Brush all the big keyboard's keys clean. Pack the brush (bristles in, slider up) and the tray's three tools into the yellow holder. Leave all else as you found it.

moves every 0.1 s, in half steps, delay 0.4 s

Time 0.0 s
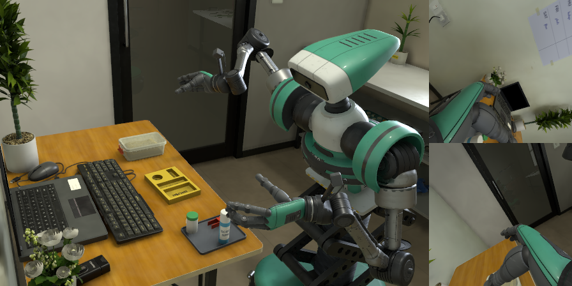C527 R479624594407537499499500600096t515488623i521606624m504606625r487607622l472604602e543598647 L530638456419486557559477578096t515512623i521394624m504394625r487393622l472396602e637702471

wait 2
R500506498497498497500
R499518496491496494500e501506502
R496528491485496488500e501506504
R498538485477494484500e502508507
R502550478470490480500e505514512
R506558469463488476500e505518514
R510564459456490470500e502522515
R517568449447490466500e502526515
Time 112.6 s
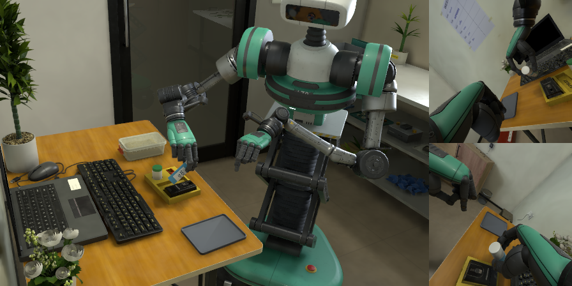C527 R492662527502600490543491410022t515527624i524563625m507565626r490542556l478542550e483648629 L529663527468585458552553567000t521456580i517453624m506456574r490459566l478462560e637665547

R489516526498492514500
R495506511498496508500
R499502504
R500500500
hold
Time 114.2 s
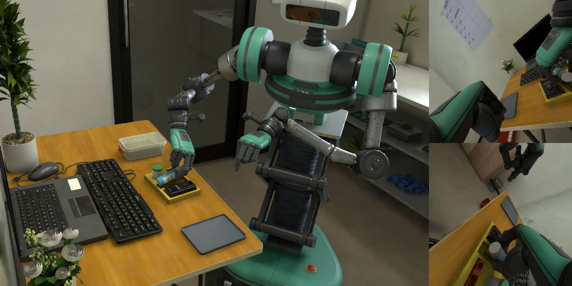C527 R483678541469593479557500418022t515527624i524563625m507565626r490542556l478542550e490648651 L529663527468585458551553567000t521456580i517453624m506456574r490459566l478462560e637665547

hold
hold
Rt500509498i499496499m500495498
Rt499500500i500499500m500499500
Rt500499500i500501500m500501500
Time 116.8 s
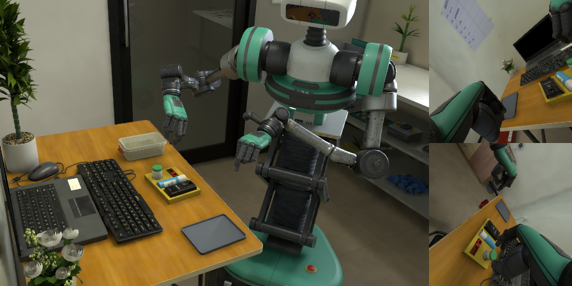C527 R475657561469593478557500418029t515525624i524569625m507569626r490540566l479539560e495645662 L529663527468585458551553567000t521456580i517453624m506456574r490459566l478462560e637665547

hold
hold
hold
hold
hold
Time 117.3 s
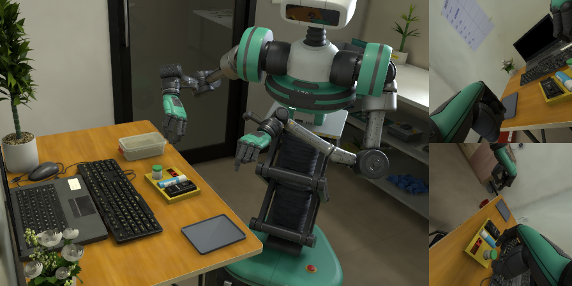C527 R475657561469593479557500418029t515525624i524569625m507569626r490540566l479539560e495645662 L529663527468585458551553567000t521456580i517453624m506456574r490459566l478462560e637665547

hold
hold
hold
hold
hold
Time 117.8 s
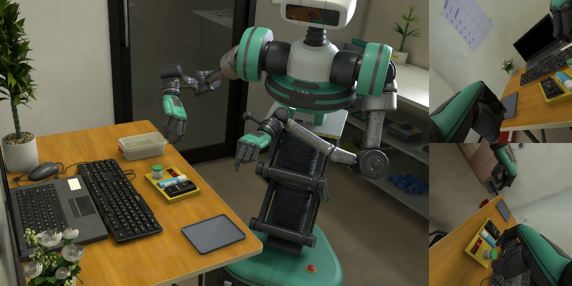C527 R475657561469593479557500418029t515525624i524569625m507569626r490540566l479539560e495645662 L529663527468585458551553567000t521456580i517453624m506456574r490459566l478462560e637665547

hold
hold
hold
hold
hold
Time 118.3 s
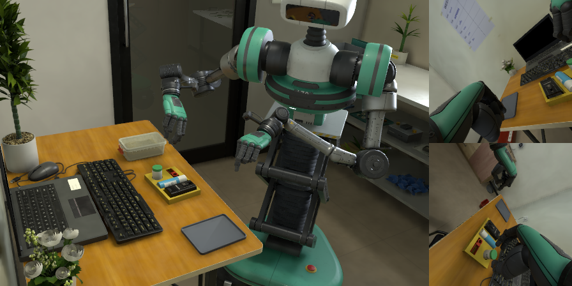C527 R475657561469593479557500418029t515525624i524569625m507569626r490540566l479539560e495645662 L529663527468585458551553567000t521456580i517453624m506456574r490459566l478462560e637665547

hold
hold
hold
hold
hold
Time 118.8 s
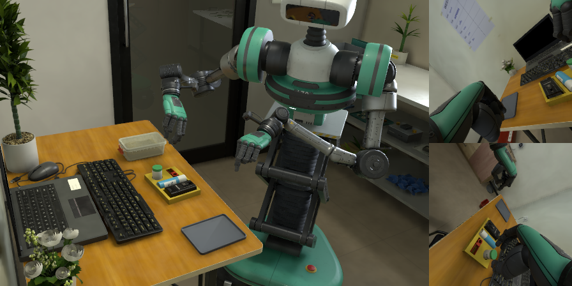C527 R475657561469593479557500418029t515525624i524569625m507569626r490540566l479539560e495645662 L529663527468585458551553567000t521456580i517453624m506456574r490459566l478462560e637665547

hold
hold
hold
hold
hold
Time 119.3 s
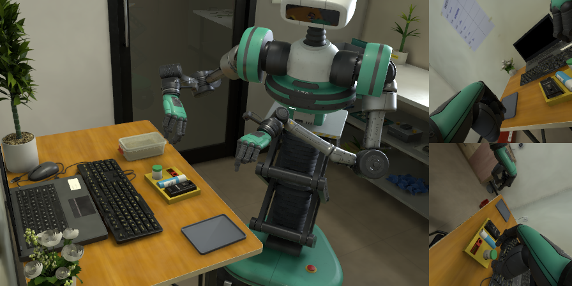C527 R475657561469593479557500418029t515525624i524569625m507569626r490540566l479539560e495645662 L529663527468585458551553567000t521456580i517453624m506456574r490459566l478462560e637665547

hold
hold
hold
hold
hold
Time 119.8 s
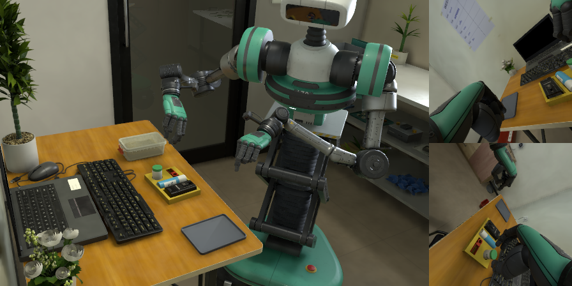C527 R475657561469593479557500418029t515525624i524569625m507569626r490540566l479539560e495645662 L529663527468585458551553567000t521456580i517453624m506456574r490459566l478462560e637665547

hold
hold
hold
hold
hold
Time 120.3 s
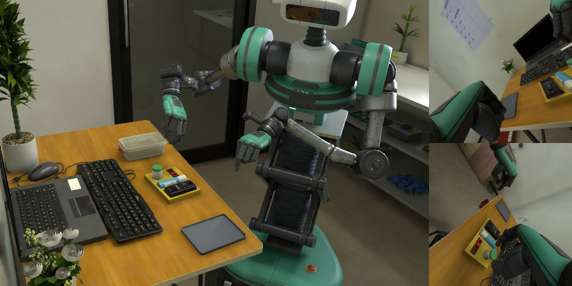C527 R475657561469593479557500418029t515525624i524569625m507569626r490540566l479539560e495645662 L529663527468585458551553567000t521456580i517453624m506456574r490459566l478462560e637665547

hold
hold
hold
hold
hold
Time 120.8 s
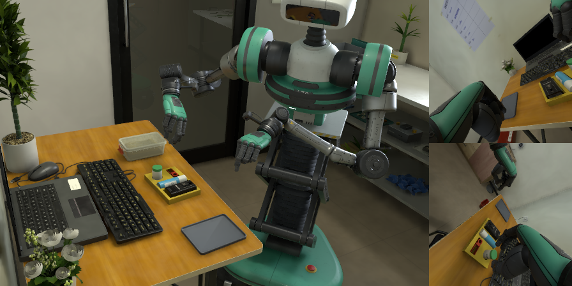C527 R475657561469593479557500418029t515525624i524569625m507569626r490540566l479539560e495645662 L529663527468585458551553567000t521456580i517453624m506456574r490459566l478462560e637665547

hold
hold
hold
hold
hold
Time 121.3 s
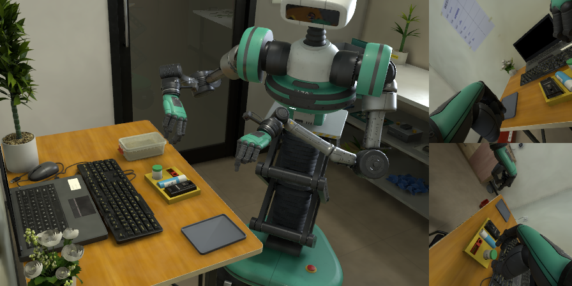C527 R475657561469593479557500418029t515525624i524569625m507569626r490540566l479539560e495645662 L529663527468585458551553567000t521456580i517453624m506456574r490459566l478462560e637665547

hold
hold
hold
hold
hold
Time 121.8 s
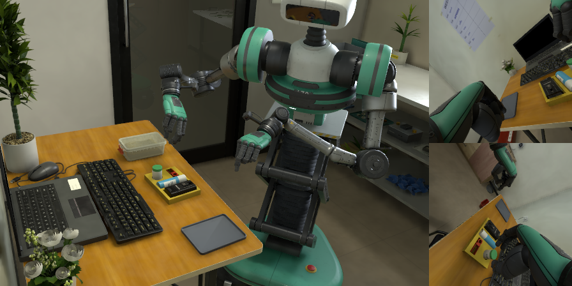C527 R475657561469593479557500418029t515525624i524569625m507569626r490540566l479539560e495645662 L529663527468585458551553567000t521456580i517453624m506456574r490459566l478462560e637665547

hold
hold
hold
hold
hold
